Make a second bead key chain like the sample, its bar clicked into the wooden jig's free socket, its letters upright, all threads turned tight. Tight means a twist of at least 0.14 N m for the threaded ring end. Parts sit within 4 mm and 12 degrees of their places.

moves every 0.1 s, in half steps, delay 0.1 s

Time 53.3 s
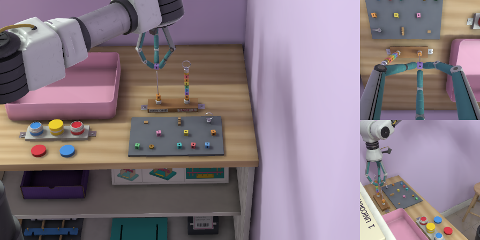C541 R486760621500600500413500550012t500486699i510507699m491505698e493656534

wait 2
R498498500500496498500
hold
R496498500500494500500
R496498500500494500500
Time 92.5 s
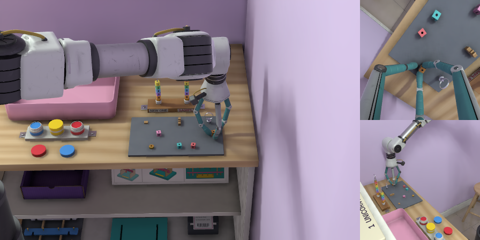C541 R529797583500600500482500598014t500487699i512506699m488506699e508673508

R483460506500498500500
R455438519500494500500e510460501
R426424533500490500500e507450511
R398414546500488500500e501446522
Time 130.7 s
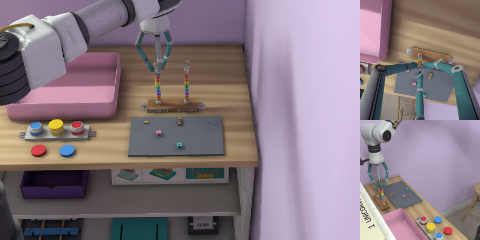C541 R486764620499600500598500480016t500486699i512507699m487507700e491651536

R496498500500350500500
R498498500500350500500t500499500i501500500
R498498498500350500500e502514496
R498498498500350500500
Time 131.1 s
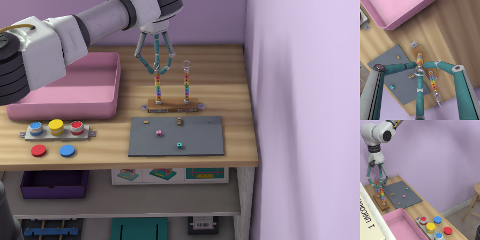C541 R486764620500600500582500557019t500484699i513508699m486508700e492654535

R496496500500350500500e500510498
R496498500500350500500
R496498500500348500500i500500501e500510498
R496498500500348500500
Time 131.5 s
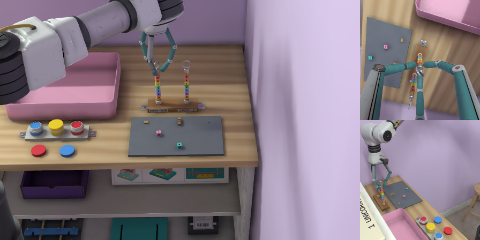C541 R486764620500600500515500599020t500484699i514508699m486508700e493655535

R496496500500348500500e500508498
R496498498500350500500
R498498498500350500500e500508500
R498498498500350500500
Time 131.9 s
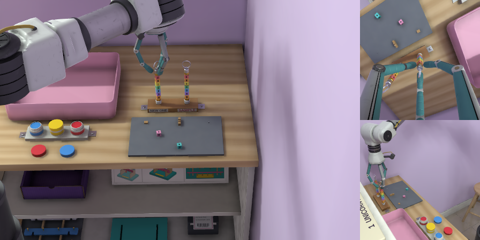C541 R486764619500600500438500578020t500484699i514508700m486508700e493656534

R498496500500350500500
R498496500500350500500e500510498
R498498500500350500500
R498498500500350500500e498504500
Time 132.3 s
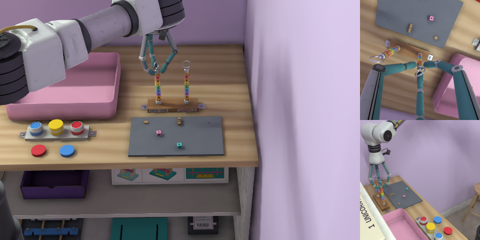C541 R486764619500600500400500509020t500484699i514508700m486508700e493658534

R496498500500350500500
R496498500502348500500e500504500
R496498500502348500500
R496498500502352500500
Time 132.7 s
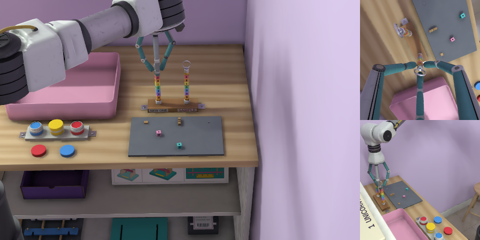C541 R486764620500600500425500434020t500484699i514508700m486508700e493658533

R498498500500368500500e498506500
R498498500500390498500
R498496500500426498500
hold
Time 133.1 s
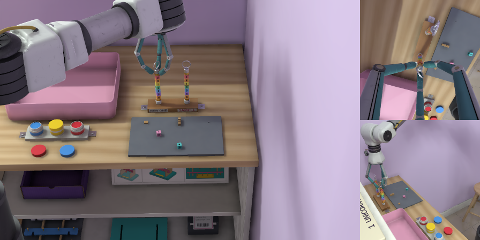C541 R486764620500600500485500401020t500484699i514508700m486508700e494659533

R496496498500484500500
hold
R496498500
hold
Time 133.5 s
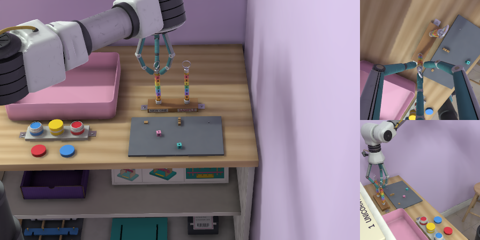C541 R486764620500600500497500400020t500484699i514508700m486508700e494659533

Rt500502500i497498500m503498500
R498498500500502500500t500504500i495497500m505497500
R498498500500508500500t500504500i495497500
R498498500500518500500t500504501m503498500
R496498500500530500500t500502499i495497498m504497498
R496498500500556500500t500505498i490495496m509494496e498496500
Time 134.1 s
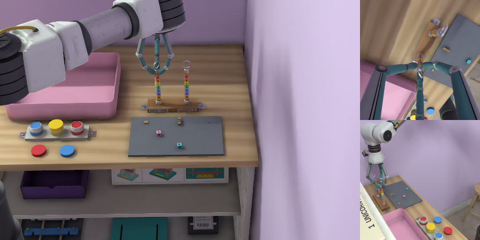C541 R486764620500600500493500400012t500488700i511506700m489506700e494659533

R496498498500584500500t500509495i485492493m514492493
R498496500500616498500m514492494
R498498500500638498500m512491495e495496505
R498496500500652500500t500509497
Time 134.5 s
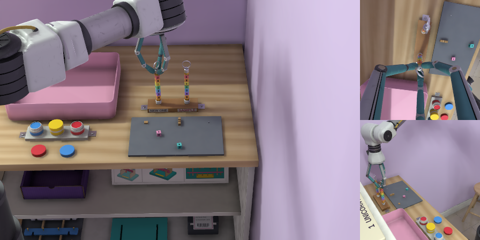C541 R486764619500600500456500410009t500489698i510504699m492507699e494659533

R498496500500658500500i485495494
R498496500500660500500m510489495e498500502
R498496500500662500500t500505499i489498496m506491497
R498496500500662500500e495490507
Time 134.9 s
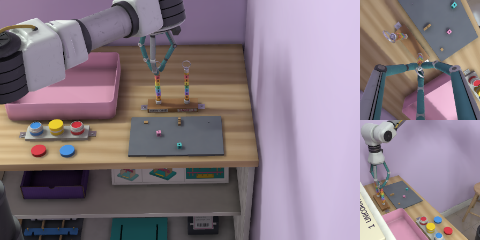C541 R486764620500600500404500472009t500489698i510504699m492507699e494658533

R498496500500662500500i488496496
R498496500500662500500t500507498m508491496
R498496500500662500500i487495496m509491496e495496507
R498496500500660500500
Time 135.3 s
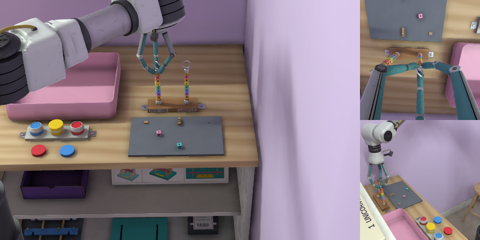C541 R486764620500600500417500555010t500488699i510505699m491506699e493657534

R498496500500660500500t500508497e495494505
R498498498500660500500
R498498498500662500500e495496507
R496498498500662500500
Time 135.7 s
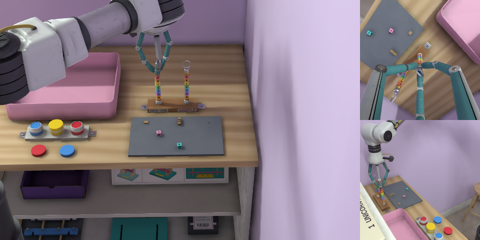C541 R486764620500600500477500597009t500488699i509505700m491505699e493656534

R496496500500662500500e493490507
R496496500500662500500i487495494m510490495
R496496500500662500500e491488511
R496498500500662500500i487495495
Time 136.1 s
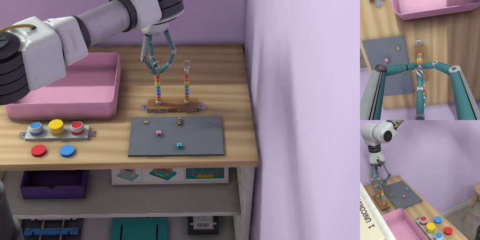C541 R486764620500600500569500573009t500488698i509505700m491505699e492654535

R496496498500660500500e493490509
R496498498500660500500
R496496498500658500500e493488507
R496496500500642500500
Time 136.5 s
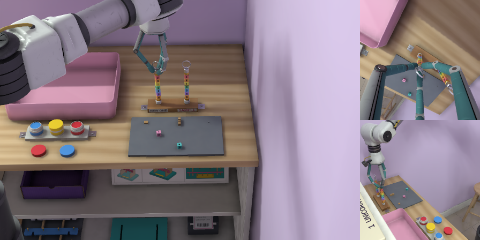C541 R486764620500600500600500495009t500488698i509505699m490505699e492652536

R496496500500618500500
R496496500500580500500t500509497i487494495m512490495
hold
hold
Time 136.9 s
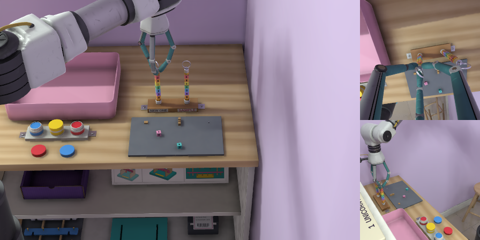C541 R486764619500600500574500433009t500488698i509505699m490505699e491651536

Rm512490494
hold
hold
hold
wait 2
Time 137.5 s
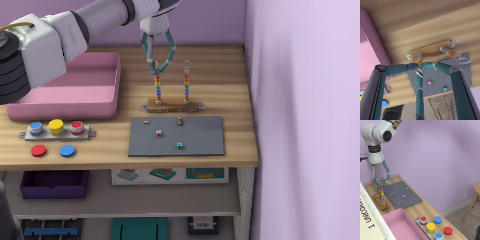C541 R486764619500600500568500427009t500488698i509505699m490505699e491651536

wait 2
R496496500500494500500t500505499i493497498m506495498
R496496500500484500500t500499500i500500501m500500501
R496496500500454500500i501500500m499500500e498506504
R496496500500422500500t500498499i501500499m499500499
R496496500500388500500t500498500i501501499m498501499
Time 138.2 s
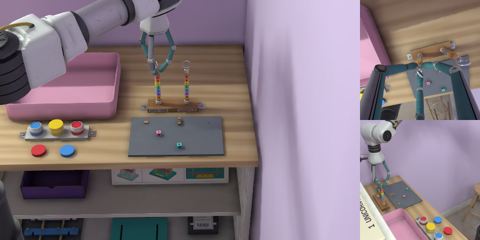C541 R486764620500600500574500433012t500487699i510506700m489506700e491651536

R496498500500364500500i501501499e502516496
R498498498500350500500t500500501
R498498498500342500500t500501500i501500500e502512496
R498498498500340500500t500500501i502501500m499501500
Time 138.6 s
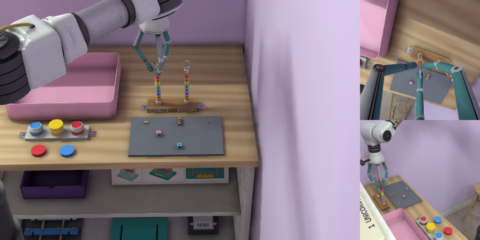C541 R486764620500600500600500493016t500485699i512507699m487507699e491652536

R498498498500338500500t500499500e502512496
R498498498500338500500t500498500m499501500
R498498500502338500500
R496498500500338500500e503516494
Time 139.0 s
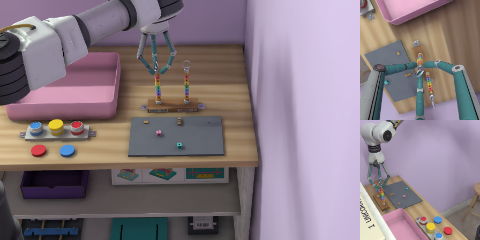C541 R486764619500600500570500571018t500485699i514508699m486508699e492654535

R496498500500340500500e500510498
R496496500500340500500
R496498500500340500500e500510498
R498498500500338500500
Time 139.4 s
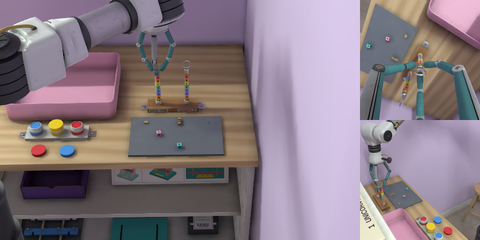C541 R486764620500600500491500600019t500484699i514508699m486508699e493656534

R498498500500338500500e498508502
R498498500500338500500
R498496500500338500500
R496496500500338500500e500510496
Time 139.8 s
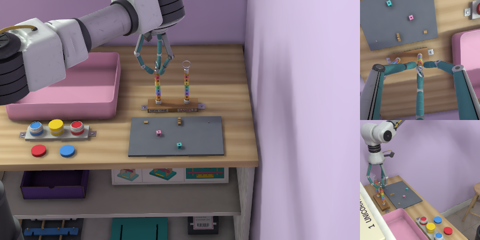C541 R486764620500600500418500557019t500484699i514508699m486508699e493657534

R498498498500338500500
R496498498500338500500e498504502
R496498500502342500500
R496498500502358500500
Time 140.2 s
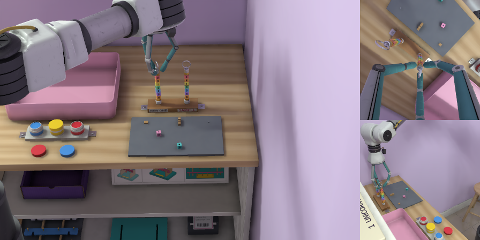C541 R486764619500600500404500473019t500484699i514508699m486508699e494658533

R496498500502382500500e500506502
R498498500500422498500
R498496500500458498500
hold
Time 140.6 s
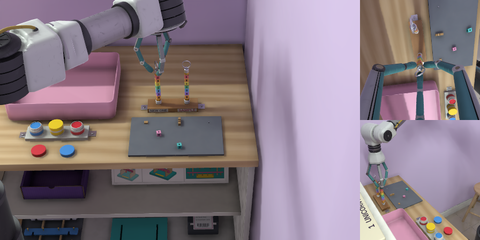C541 R486764619500600500442500418019t500484699i514508699m486508699e494659533

R498498500500494500500
R498498498
hold
hold
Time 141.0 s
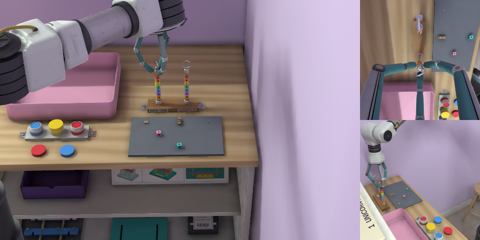C541 R486764620500600500449500414019t500484699i514508699m486508699e494659533

hold
hold
R498498500
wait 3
R496498500500504500500t500504500i497498500m504498500
R496498500500508500500
R498498500500518500500m504498500
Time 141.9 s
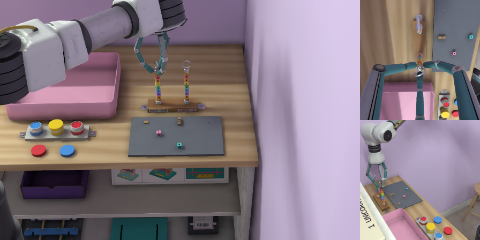C541 R486764619500600500448500415015t500486699i512507699m488507699e494659533

R498498500500530500500t500504501i497498501m503498500
R498498498500556500500t500503499i495497498m506497498
R498498498500584500500t500507497i490494496m511493495e498496504
R496498498500614498500t500508496i488494494m512492494
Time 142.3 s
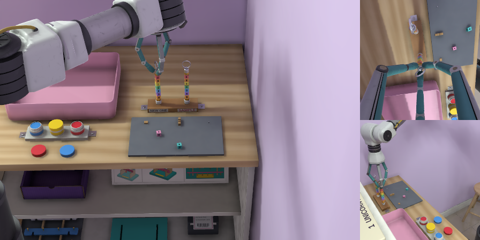C541 R486764620500600500437500423011t500489700i511506700m490507700e494659533

R498496500500636498500i489496496m511492495
R498496500500650500500m510491495e498498504
R498496500500656500500t500508497i488497496m510490495
R498496500500658500500e495496505
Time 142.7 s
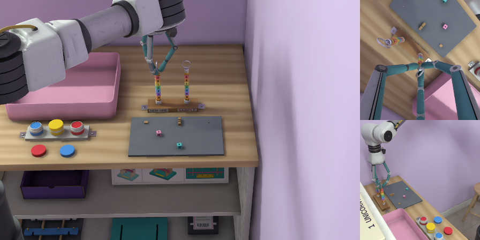C541 R486764620500600500401500489009t500489698i510504699m492507699e494658533

R496496500500658500500t500508497i487496495m510489495
R498496500500658500500i486496495e495494505
R498496498500660500500t500509497
R498496498500660500500m511489495e495492507
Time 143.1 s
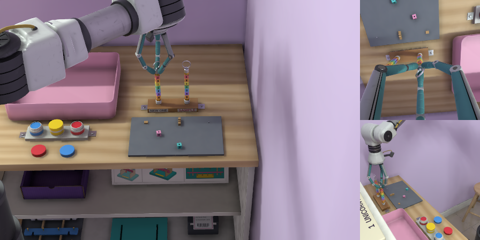C541 R486764620500600500426500567009t500489698i510504699m491506699e493657534

R498496500500660500500i485496495
R498496500500658500500i485496494m511488494
R496498500500658500500t500510496m512487494e493496509
R496498498500658500500
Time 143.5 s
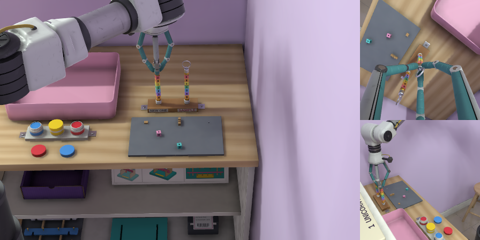C541 R486764620500600500503500600009t500489698i510505699m491506699e493656534

R498496498500660500500e495492507
R498496498500660500500
R498496500500660500500i484495494e493494509
R496496500500658500500t500511496
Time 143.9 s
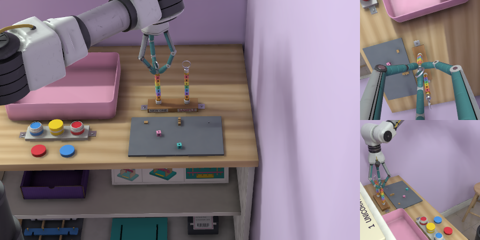C541 R486764619500600500578500563009t500489698i510505698m491506699e493655535

R496496500500658500500i483495494m513487493e491488511
R496496498500658500500
R498496498500656500500
R496496500500640500500e493492507
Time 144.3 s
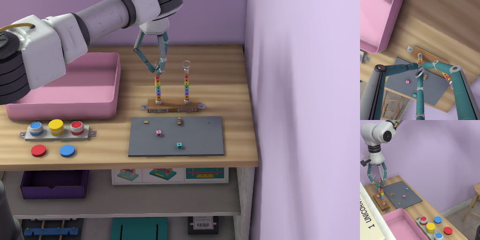C541 R486764619500600500599500483009t500489698i510504698m491506699e492653536

R496496500500616500500
R496496500500578500500i483496494m512486493
hold
hold
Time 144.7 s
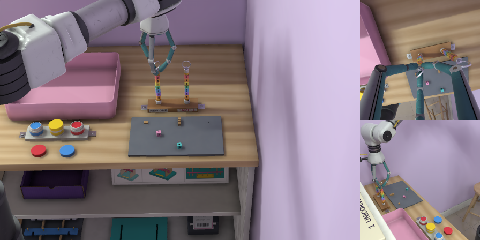C541 R486764619499600500572500430009t500489698i510504698m491505699e491651536

hold
hold
hold
R498496500500496498500t500508497i487497495m511491495
R498496500500486498500t500503499i496499498m504497498
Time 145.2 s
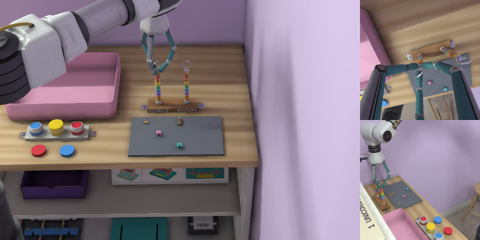C541 R486764619499600500569500427009t500489698i510505698m490504699e491651536

R498496498500466500500t500499500i501500500m499500500
R498496498500444500500t500499500i501501500m499500500e500508502
R498498498500418500500t500498500i501501500m499500500
R496498500500396500500t500498500i502501500m498501500
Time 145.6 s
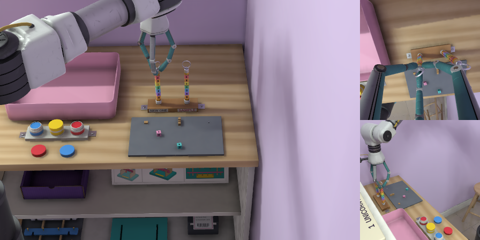C541 R486764619500600500582500442013t500487698i511505699m488505699e491651536

R496494500500374500500t500494500i505503500m494504500e502512496
R496490500500358500500t500492501i507505501m493505500
R498486500500350500500e502506498
R496486498500346500500m497503500e504508497
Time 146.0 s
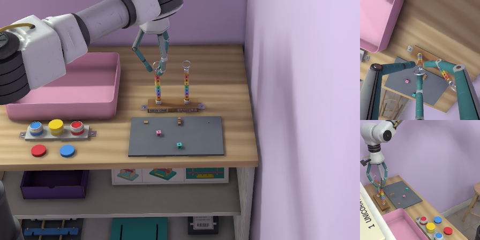C541 R486763620500600500600500506027t500480699i517509699m482509699e492652536

R498486498500344500500i502501500e505506495
R498486500500342500500t500499500e505508493
R496486500500342500500e502508498
R496486500500342500500e502508498
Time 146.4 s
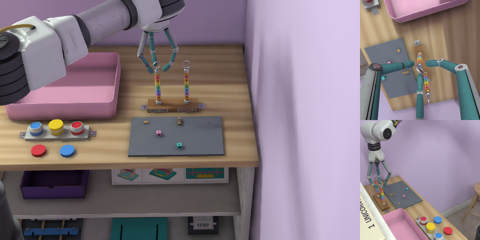C541 R486762620500600500562500578032t500478699i519511699m480511699e493653534

R496486498500344500500e505506495
R496486500500346500500e502506498
R492490499500362500500e500506500
R488492499500384500500
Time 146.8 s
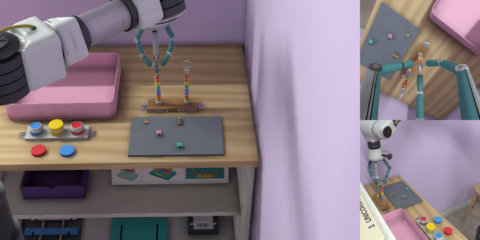C541 R486760619500600500483500599032t500478699i520511699m480511699e494653534

R488496499500424500500
R492498499500458500500
hold
hold
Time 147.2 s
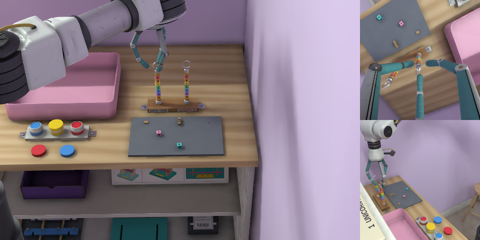C541 R485759619500600500444500583032t500478699i520511699m480511699e494654533

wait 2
R496496500500502498500t500502500i498499500m502499500
R496496500500504498500t500508500i493496500m507496500
R496496500500508500500t500511500i490495500m510494500
R498498500500512500500t500509497i488493496m512493496
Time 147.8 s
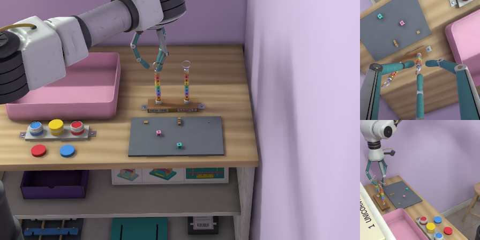C541 R485759619500600500444500583027t500480699i517510699m482510699e494654533

R498498500500518500500t500500501i499500500m501500500
R498498500500526500500t500499500i500500501m500500501
R496498500500536500500t500514496i483490494m516491494
R496498502500548500500t500530486i464479480m536479480e495500505
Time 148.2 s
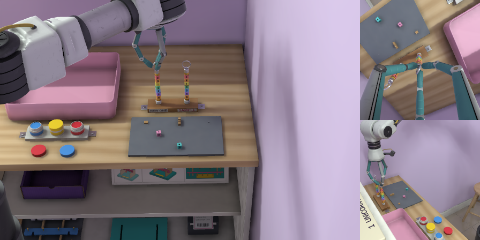C541 R485759619500600500451500587013t500486699i511506699m489506699e494654533

R498498502500566500500t500497502i503502502m497502502
R498496502500584500500t500493504
R498494504500602500500t500492504i508508504e493492505
R500496502500614498500i504504501
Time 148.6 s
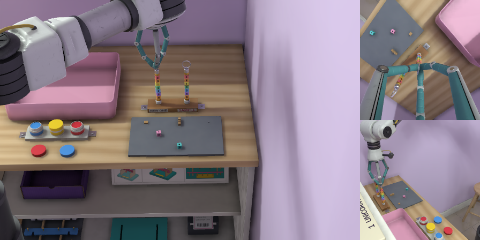C541 R485760620500600500481500598003t500491699i506502698m494505699e493654534

R502498504500622498500m496499500
R502498502500624500500
R502498500500626500500t500502500i500499500m494497501e493498509
R502498500500626500500m493497501
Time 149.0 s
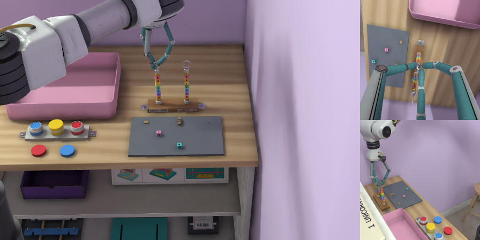C541 R485759621500600500543500590010t500487700i510506700m494507698e493653535

R502498500500626500500
R502498500500624500500m492496502e496494503
R500498498500612500500t500502499m491496502
R500498498500594500500m491496502
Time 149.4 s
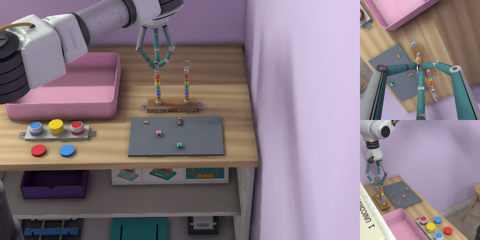C541 R486759621500600500590500544009t500488700i510506700m494507698e492652535

R498498498500562500500m490496502
R496498498500534500500
Rt500503499m489496502
hold
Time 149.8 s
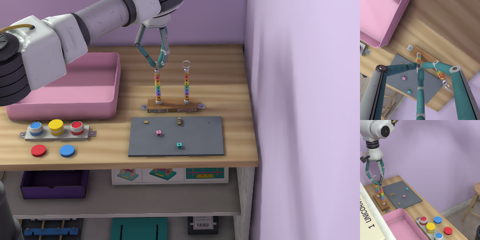C541 R487759621500600500600500504009t500488700i510506700m493506699e492651535

Rm488496503
hold
R496500500500504500500m487496503
R496500500500524500500m487495503
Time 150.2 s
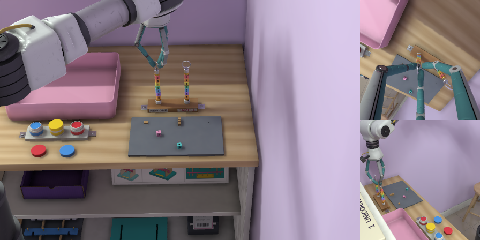C541 R487759620500600500600500503009t500489699i510506700m493506699e492651535

R498500498500548500500e495496505
R498500498500570500500m487495503
R498500496500582500500t500503500m486495502
R498500498500578500500
